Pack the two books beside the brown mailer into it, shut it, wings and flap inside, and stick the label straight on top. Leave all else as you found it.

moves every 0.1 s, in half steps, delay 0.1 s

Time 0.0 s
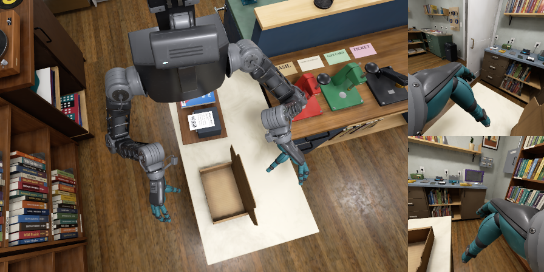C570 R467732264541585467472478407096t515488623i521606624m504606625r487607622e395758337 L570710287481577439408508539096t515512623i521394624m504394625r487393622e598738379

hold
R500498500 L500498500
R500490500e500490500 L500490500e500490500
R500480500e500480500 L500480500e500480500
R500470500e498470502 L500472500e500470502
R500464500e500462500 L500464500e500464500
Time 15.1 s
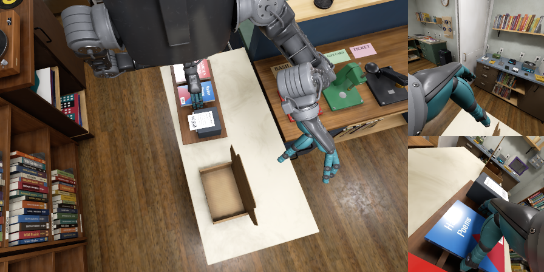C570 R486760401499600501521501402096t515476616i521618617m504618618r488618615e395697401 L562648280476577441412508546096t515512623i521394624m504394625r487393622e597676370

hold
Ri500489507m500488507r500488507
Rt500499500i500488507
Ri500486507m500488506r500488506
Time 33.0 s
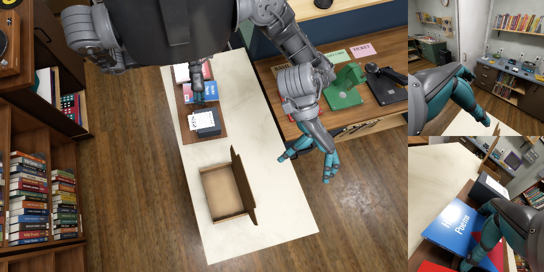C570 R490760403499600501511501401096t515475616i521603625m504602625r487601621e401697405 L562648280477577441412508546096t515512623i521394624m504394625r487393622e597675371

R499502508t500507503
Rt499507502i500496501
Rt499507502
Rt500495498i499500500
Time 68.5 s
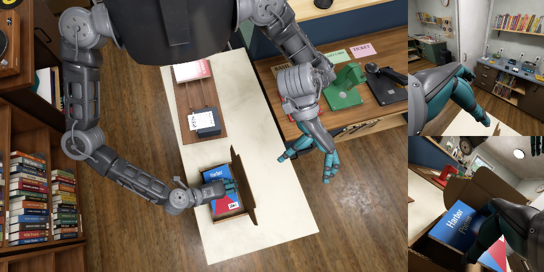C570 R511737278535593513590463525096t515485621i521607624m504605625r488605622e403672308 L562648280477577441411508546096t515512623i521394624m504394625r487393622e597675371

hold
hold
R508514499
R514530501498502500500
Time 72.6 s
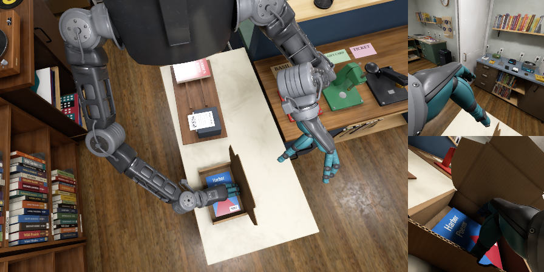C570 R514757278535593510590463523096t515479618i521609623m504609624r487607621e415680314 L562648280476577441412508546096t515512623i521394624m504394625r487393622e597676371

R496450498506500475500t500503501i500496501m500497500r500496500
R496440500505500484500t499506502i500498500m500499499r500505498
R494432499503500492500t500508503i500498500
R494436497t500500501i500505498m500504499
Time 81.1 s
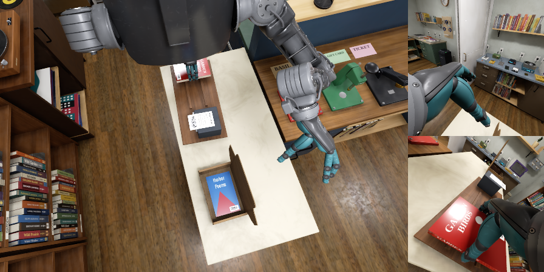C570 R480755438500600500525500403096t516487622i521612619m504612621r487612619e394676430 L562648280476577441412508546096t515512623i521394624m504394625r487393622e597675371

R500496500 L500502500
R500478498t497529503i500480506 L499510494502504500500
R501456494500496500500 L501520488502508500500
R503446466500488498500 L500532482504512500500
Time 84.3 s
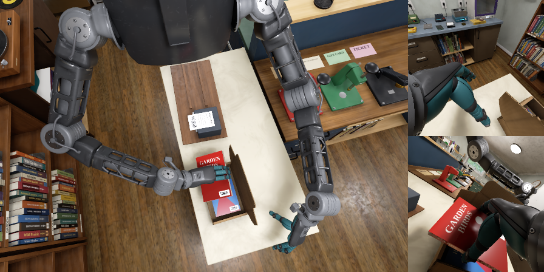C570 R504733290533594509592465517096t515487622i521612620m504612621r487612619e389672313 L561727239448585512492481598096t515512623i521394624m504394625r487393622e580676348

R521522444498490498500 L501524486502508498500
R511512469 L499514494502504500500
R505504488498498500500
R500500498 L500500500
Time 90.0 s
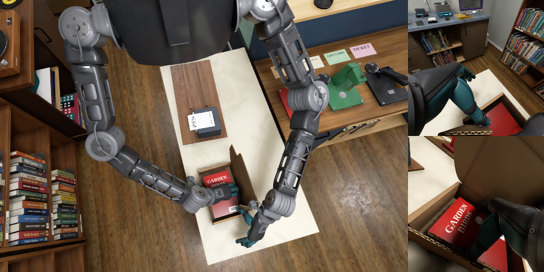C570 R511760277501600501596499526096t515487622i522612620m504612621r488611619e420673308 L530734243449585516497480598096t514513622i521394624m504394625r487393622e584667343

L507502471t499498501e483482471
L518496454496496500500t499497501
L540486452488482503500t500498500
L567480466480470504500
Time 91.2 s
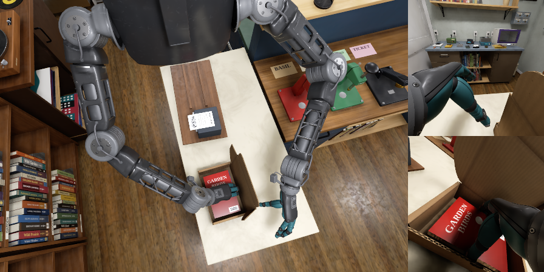C570 R511760277501600501596499526096t515487622i522612620m504612621r488612619e420673308 L558726254452579462455515588096t515512623i521394624m504394625r487393622e602673381

L476494609482484498500e481538624
Rt498524503i499478505r500492502 L474496613482484498500e469538629
L474496615482484498500e456532633
L476496613482484498500e440528634
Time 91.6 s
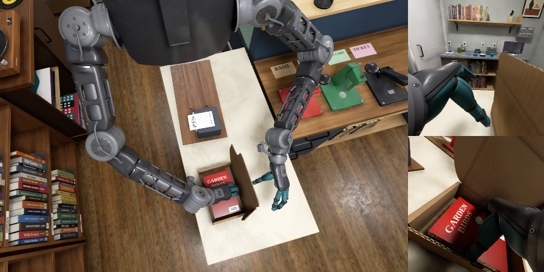C570 R511760277501600501596499526096t515487622i521612620m504612621r487611619e420673308 L553725277459574447447527580096t515512623i521394624m504394625r487393622e597680407

L478496612482482498500e422522640
L476500611482482498500e402516639
L469504599484482495500e385512625
L461508580488484495500e377510601
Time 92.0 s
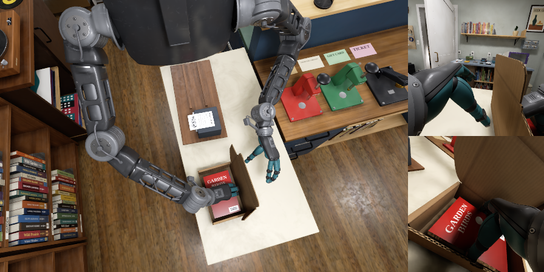C570 R511760277501600501596499526096t515487622i521612620m504612621r487611619e420673308 L549724297465568435440537571096t515512623i521394624m504394625r487393622e585682428

L452512550492484497500e387514564
L446516527494486497500e420516527
L447514513496484496500e434520506
L452508506496480498500e430522500
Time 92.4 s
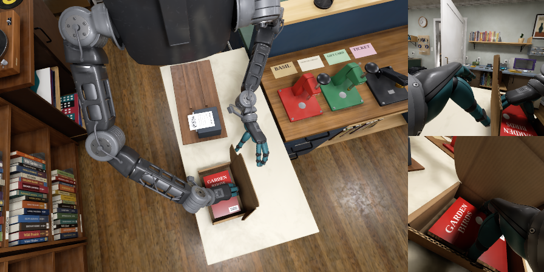C570 R511760277501600501596499527096t515487622i521612620m504612621r487611619e420673308 L539726309474564428434543562096t515512623i521394624m504394625r487393622e563685443

L454504498494476499500e423524493
L459498490494474499500t501501500e426526483
L468494477494472501500t502502500e441532467
L479492466494470501500t505501500e455536452
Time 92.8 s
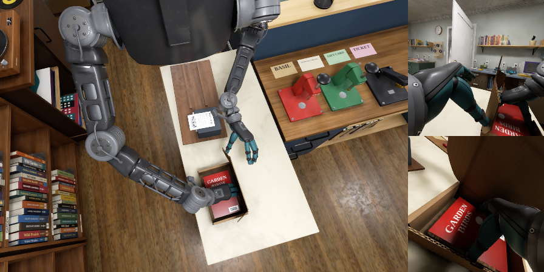C570 R511760277501600501596499527096t515487622i521612620m504611621r487611619e420673308 L530727309488562422426547549096t511512623i521394624m504394625r487393622e548689442

L494492460494468499500t506500501e467538441
L506496459494468499500t508498502e474534436
L517498462494468499500t508496502e480530438
L521500468494470499500t508495502e477524446
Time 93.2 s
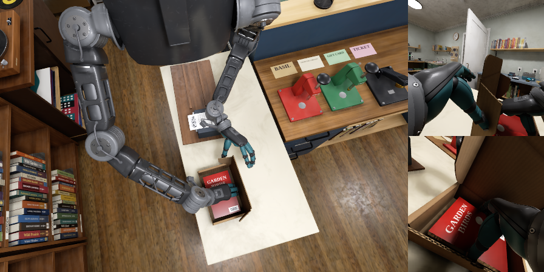C570 R511760277501600501596499527096t514487622i521612620m504611621r487611619e420673308 L528726302506558419418550530096t512516621i521394624m504394625r487393622e541697431

L516502480496482500500t506494502
Lt504494502
L498500502500514500500t503495502
L491500507500532500500t502496502
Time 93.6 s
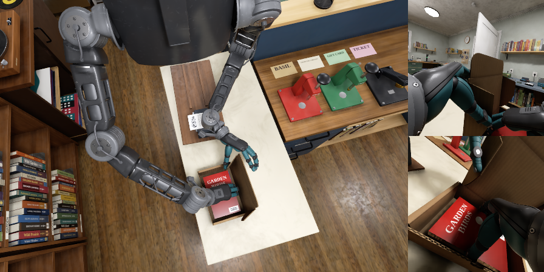C570 R511760277501600501596499527096t514487622i521612620m504612621r487611619e420673308 L531726298516556418415550517096t518513623i521394624m504394625r487393622e538700424

L489500511500542500500t500497501
L489498511500544500500t498497501
L493498513500546498500t496498501
L497498512500546498500t496498500
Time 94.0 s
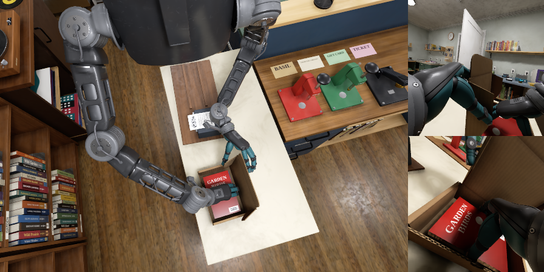C570 R511760277501600501596499527096t514487622i521612620m504612621r487611619e420673308 L528725299494556417423550539096t520511624i521394624m504394625r487393622e552696429

L499500510500544500500t497499500
L499500508500538500500t497500500
Rt500523503i500478505m500495500 L499500506500522500500t498501500
L498500502500508500500t499502499
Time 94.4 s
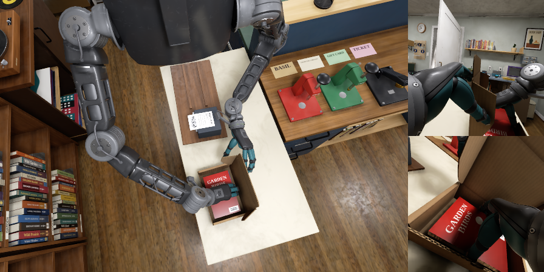C570 R511760277501600501596499527096t514487622i521612620m504612621r487611619e420673308 L527725302469556423439551561096t516510624i521394624m504394625r487393622e571690430

hold
Rt500524503i500477505m500494501r500492503
Rt500526503
hold
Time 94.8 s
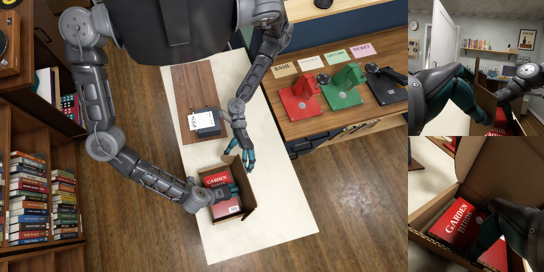C570 R511760277501600501596499527096t515487622i521612620m504612621r487611619e420673308 L527725302467556424441551563096t514512623i521394624m504394625r487393622e573689430

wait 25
Rt500525503i500476506r500493502
hold
hold
hold
Rt500524503r500492502
hold
hold
Rt499523503r500491503
hold
hold
Rt499522503m500495501r500493502
Rt499521503i500478505
Rt500510502i500489503m500498500r500497501
R500502504t500499500i500501500m500500499r500501500
R502502504t500497498i500502498m500503498r500502499
R504500504
Rr500501499 Lt501500500
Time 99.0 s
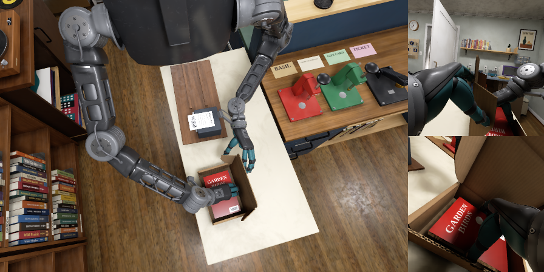C570 R511760277501600501596499527096t514486621i521614618m504612620r487614619e420673308 L527725302467556424441551563096t514512623i521394624m504394625r487393622e573689430

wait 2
R502498502t501498500m500504498 Lt501500500
hold
Lt501500500
Rt502498499m501505497
Rt502497499 Lt501499500
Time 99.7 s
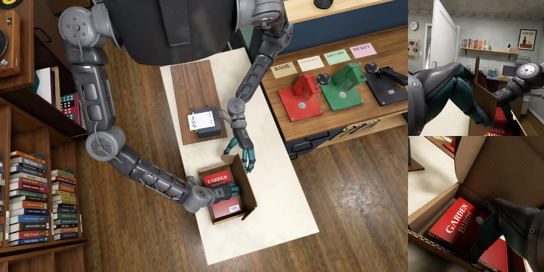C570 R511760278501600501596499527096t514485621i521614618m504612620r487614618e420673308 L527725302467556424441551563096t515512622i521394624m504394625r487393622e573689430

Ri500500501m501505497
Rt502496499m500506498 Lt501498500
Lt501496501
Rm500506497
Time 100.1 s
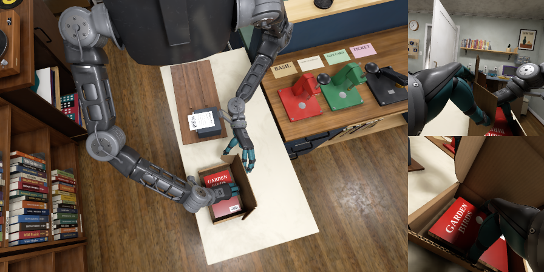C570 R512760278501600501596499527096t514486621i521615618m504613619r487614618e420673308 L527725302467556424441551563096t516512622i521394624m504394625r487393622e573689430

Rt502495498m500506497
hold
Rt502494498m500507497
Ri500499500 Lt500499500
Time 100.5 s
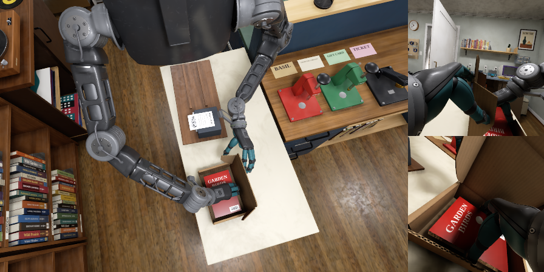C570 R512760278501600501596499527096t515486621i521615618m504613619r487614618e420673308 L527725302467556424441551563096t516509623i521394624m504394625r487393622e573689430

hold
Rt502493498m499508497
hold
Ri500499500 Lt499499500
Rt503492497
hold
Ri500499501m500508496 Li501501500
Rt503491496m500509496
R500496500502500496500t501498500i500501500m500505499r501499500
R500490500505500484500t500510502i500496501m500501500
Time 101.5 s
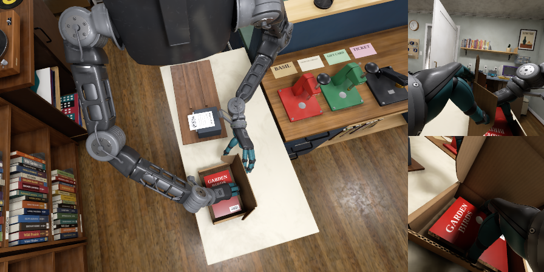C570 R512760278501600501596499527096t515486621i521615618m504613619r487614618e420673308 L527725302467556424441551563096t515509623i521394624m504394625r487393622e573689430

R500482500508500473500t500521504i499491503m500497501
R500480500509502467500t500526504i499488504m500493502r500495501e472524521
R502478500511500465500t500516502i500493502m500495501r500496501e476524524 Lt500501501i499500500
R502474500511500463500t501507501m500498501e482526524 Lt500502500
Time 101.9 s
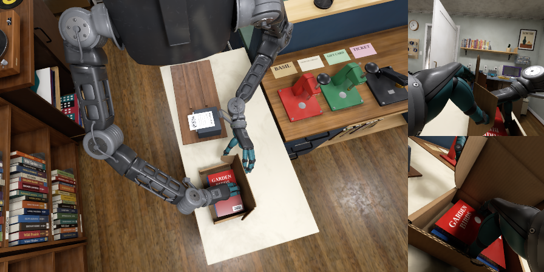C570 R512757278517598506595482526094t515501624i520607621m504611620r488613618e416677311 L527725302467556424441551563096t515509623i522395624m504394625r487393622e573689430

R504470502509500469500t501500500i500502500r500501500e484522522 Lt501502500
R500482502505500484500t500496500i500504499m500502500r500501500e491512513
R500494500t500475493i500508499m500504500r500504499 Lt501501500
Rt500473492 Lt500501500
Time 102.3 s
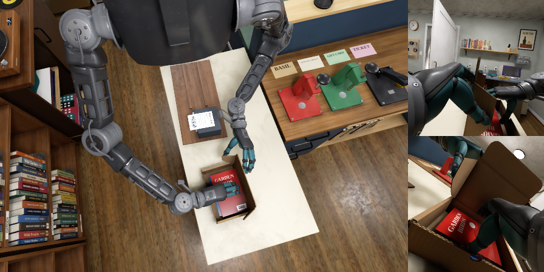C570 R514752279537592511589461525089t515504625i521606621m504609621r488611619e413681315 L527725302467556424441551563096t515511623i521394624m504394625r487393622e573689430

R500496500500500498500t500479493
R496478498503502490500t500488495
R492456497506502481500t502494498
R488436497505500484500t500497499
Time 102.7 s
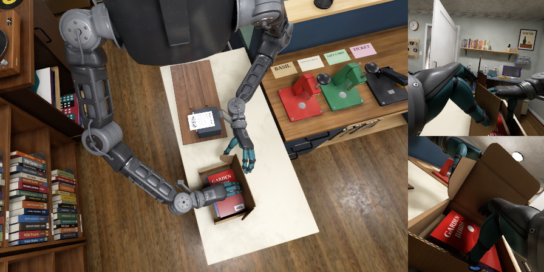C570 R514750278540591512588458524096t515479618i521613620m504613621r488614618e412682315 L527725302467556424441551563096t515512623i521395624m504394625r487393622e573689430

R486422499501500492500t501502501
R474410502502504496500t499504502e431474490
R461404508502508496500t499504502e415466494
R459400510502512500500e413458494
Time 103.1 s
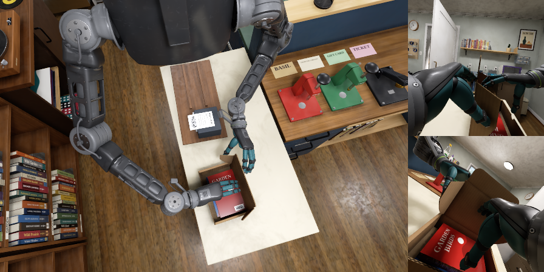C570 R511734278548587513584451522096t516478618i521613620m504613621r488614618e401679315 L527725302467556424441551563096t515512623i521395624m504394625r487393622e573689430

R469400509500514504500e425450489
R480414504499514506500t500501500e444450485
R488434501499512506500e463456485
R496464500500506504500
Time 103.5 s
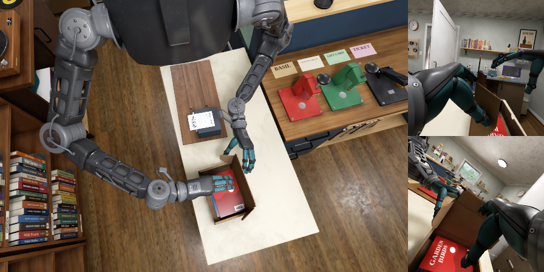C570 R504714280547588508587452513096t515480619i521613620m504613621r488614618e385669313 L527725302467556424441551563096t515512623i521395624m504394625r487393622e573689430

hold
R500500502
hold
hold
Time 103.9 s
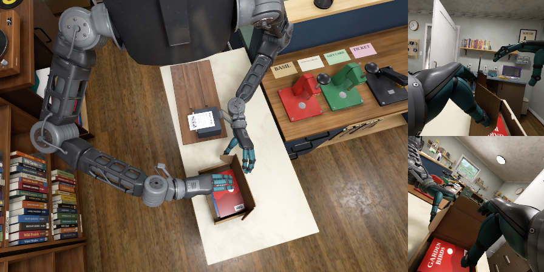C570 R503709280545589507588454511096t515481619i521613620m504613621r488614618e383666312 L527725302467556424441551563096t515512623i521395624m504394625r487393622e573689430

Rt510507503i501504498m500502500
Rt541532502i502512494m500510499r499504498
Rt561564488i504524484m500522494r498514494
Rt550590467i505525480m500531487r497518490
Rt508594454m500527485r496524484
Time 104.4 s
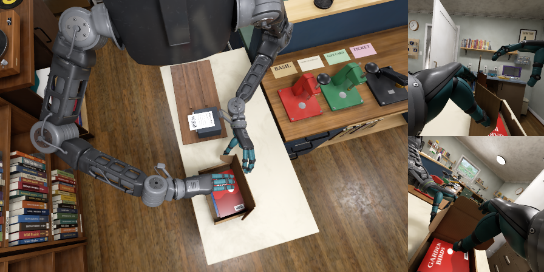C570 R503709280546589507588454511096t553507622i523625614m504623620r487619616e383666312 L527725302467556424441551563096t515512623i521395624m504394625r487393622e573689430

Rt484565464m500517488r497514489
Rt477532483i501504496r498510492
Rm500504496r499505495
Rt492504500
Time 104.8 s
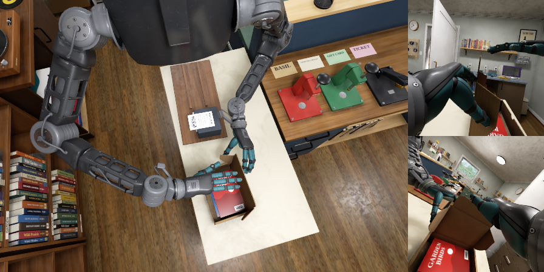C570 R503709280546589507588454511032t561600576i527643597m504651604r483642601e383666312 L527725302467556424441551563096t515512623i521395624m504394625r487393622e573689430

hold
Rt496502500r500501499
Rt498501499
hold
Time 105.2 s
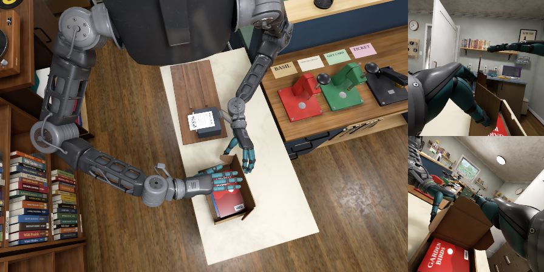C570 R503709280546589507588454511030t556603576i527644597m504653602r483645598e383666312 L527725302467556424441551563096t515512623i521395624m504394625r487393622e573689430

hold
hold
hold
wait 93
R517508513
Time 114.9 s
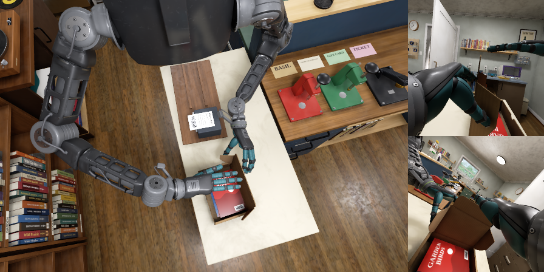C570 R503709280546589507588454511030t555604575i527644597m504653602r483645598e383666312 L527725302467556424441551563096t515512623i521395624m504394625r487393622e573689430

R537516527500498500500 L498502502
R550520538500496500500 L498504502502498500500
R547522536500496500500 L498504502
R528526524 L498504500
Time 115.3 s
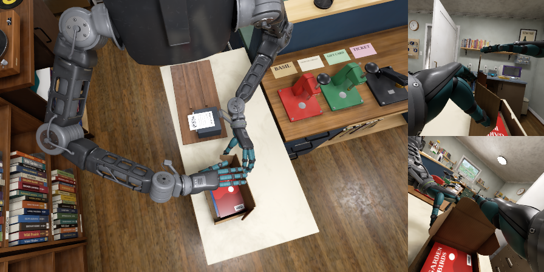C570 R510712284545589508588454512030t555604575i527644597m504653602r483645598e387668311 L526726302467556424441550563096t515512623i521395624m504394625r487393622e572689430

R507532509 L498504502
R482526496500500496500
R469518489501500492500i500497503
R461518487501500492500i500497503e476514522
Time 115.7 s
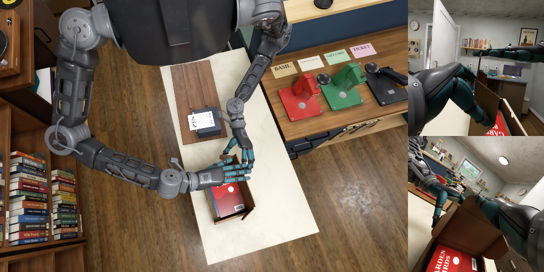C570 R512717287546588508587453513030t555604575i527645596m504653602r483645597e389672313 L526726303467557424441550563096t515512623i521395624m504394625r487393622e572689430

R463520489501500492500i500498502e480512522
R473526492501500494500i500499500
R484532495502500496500
R492538499502500498500
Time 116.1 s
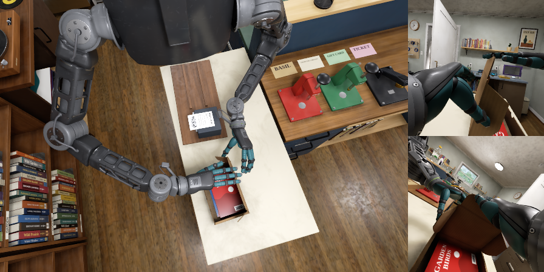C570 R506720285553585509584447513031t555604575i527645595m504654601r483647595e385675318 L526726303467557424441550563096t515512623i521395624m504394625r487393622e572689430

R492542501502500500500i500498502r499496504
R490548501501500508500i500498503r499494507
R488556501500500518500i499496506m500496505r499495507
R486564501497500528500i499494509m500492510r499491512
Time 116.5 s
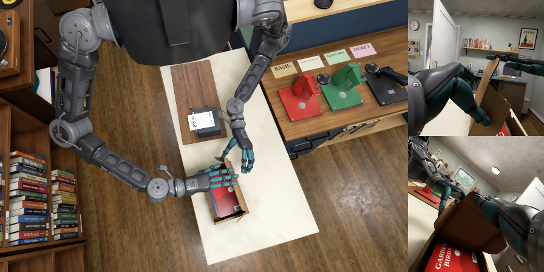C570 R504724284557582509581442513036t555604575i528650587m505660593r483651589e386679322 L526726302467557424441550563096t515512623i521395624m504394625r487393622e572689430

R490566503497500534500m500491512r499489513
R500546502497500532500i500494507r500493509
R502538502497500528500i500494507m500494507r500494506e515472465
R502528504498500520500i500495506m500494507r500496504
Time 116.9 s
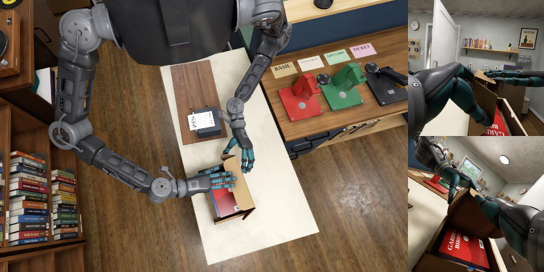C570 R502734284544590507589456514031t555604575i527644596m505656599r482643599e387677319 L526726303467557424441550563096t515512623i520394624m504394625r487393622e572689430

R498516500m499491510r500501498 Li501500500
R483508491497500508500i500502498m500491510r501505495
R470506483495500507500i500504496 Li502500500
R462504477493498507500m500494507 Li502501500
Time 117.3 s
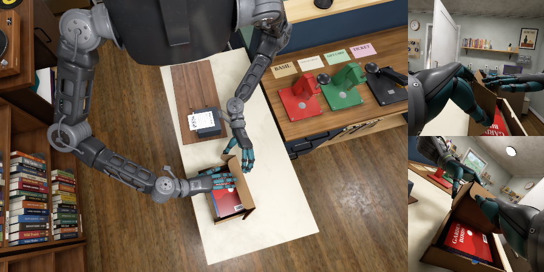C570 R501737284537593506592462514028t555604575i527640601m504653602r482642600e388675316 L526726303467557424441550563096t515512623i520394624m504394625r487393622e572689430

R462502477493498507500i500502498m500496504r500500499
R462502475492500505500i500500499
R465500469490500505500m500502498 Li500501501
R487498443484498505500m500505494
